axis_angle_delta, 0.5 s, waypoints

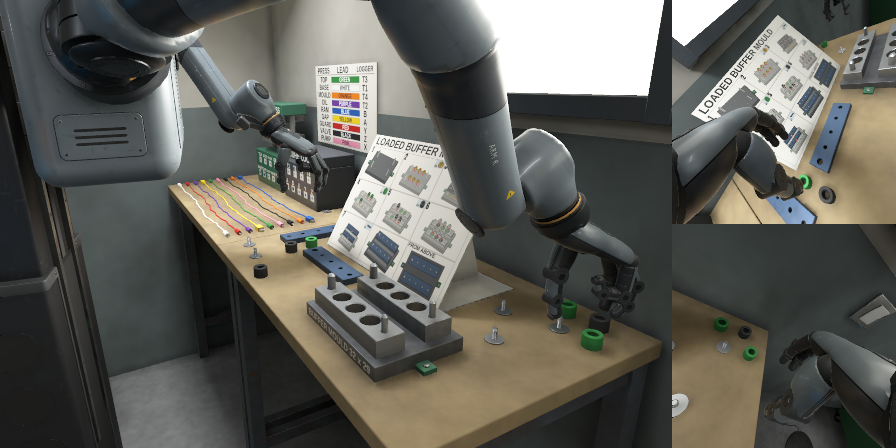R 623 -311 107, -1 0 -100, 99 -17 -1, 62, tips 17 7 123, 27 85 125, 6 86 125, -13 40 67. L 371 283 167, 1 0 -100, -91 40 -1, 62, tips 17 -8 124, 27 -86 125, 6 -86 125, -13 -40 67. Base. Camera 157 -757 409, 26 92 -30, 96 -28 -3

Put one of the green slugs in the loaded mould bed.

right position: -0.2 0.0 0.1; rotation: -0.98 -0.14 -0.15 0.1; thumb: 0.0 0.0 0.0; index: 0.0 0.0 0.0; middle: 0.0 0.1 0.0; ring: 0.0 0.0 0.0
left position: -0.1 -0.1 0.0; rotation: -0.87 -0.48 -0.12 0.1; gripper: 6.1; thumb: 0.0 0.0 0.0; index: 0.0 0.0 0.0; middle: 0.0 0.0 0.0; ring: 0.0 0.0 0.0
base: 4.5 0.2 4.5
